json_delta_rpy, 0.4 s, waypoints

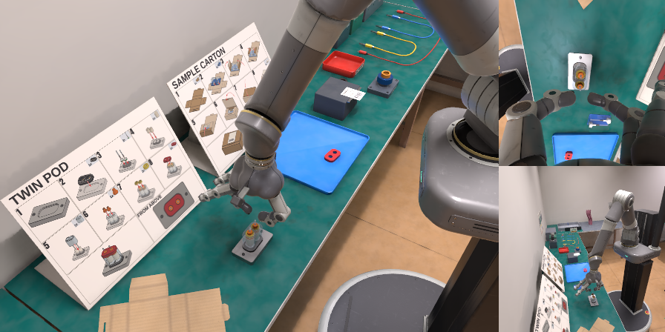R 489 117 103, 6 -1 -100, 97 -24 6, 18, tips 0 -22 158, 30 124 157, 0 20 160, -30 124 157. Camera 289 750 880, 23 -69 -68, -95 -31 -1

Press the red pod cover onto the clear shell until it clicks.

{"arm": {"position": {"x": -11.1, "y": -31.3, "z": 12.5}, "rotation": {"roll": -0.7, "pitch": 0.7, "yaw": 14.7}, "grip": 0.27, "thumb": {"thumb_x": 0.0, "thumb_y": -11.2, "thumb_z": 0.0}, "index": {"index_x": 0.0, "index_y": -0.4, "index_z": 0.1}, "middle": {"middle_x": 0.0, "middle_y": 11.8, "middle_z": 0.0}, "ring": {"ring_x": 0.0, "ring_y": 0.1, "ring_z": 0.0}}}
